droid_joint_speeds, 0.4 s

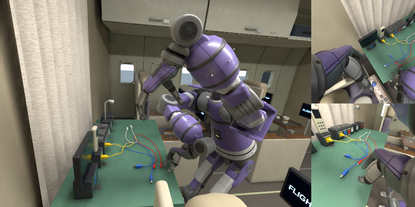R joints 122 -14 -109 87 -95 115 29, 430 64 65, 46 -9 -88, -18 -98 1, 15, tips 15 26 124, 16 68 125, 6 44 74, -10 40 66. L joints 142 23 -59 41 84 -115 4, 563 192 418, -37 -2 -93, -86 40 33, 96, tips 15 12 123, 21 -106 124, 4 -106 125, -13 -107 122. Torso joints 400. Base. Camera 808 590 569, -46 -84 -29, -88 47 6

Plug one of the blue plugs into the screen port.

[0.00, -0.01, 0.01, 0.02, 0.01, 0.01, 0.03, 0.85, 0.000, 0.000, 0.000, 0.000, 0.000, 0.000, 0.000, 0.000, 0.000, 0.000, 0.000, 0.000, -0.01, 0.05, 0.02, 0.10, 0.02, -0.02, 0.06, 0.00, 0.000, 0.000, 0.000, 0.000, 0.000, 0.000, 0.000, 0.000, 0.000, 0.000, 0.000, 0.000, 0.000, 0.008, -0.002, -0.012]
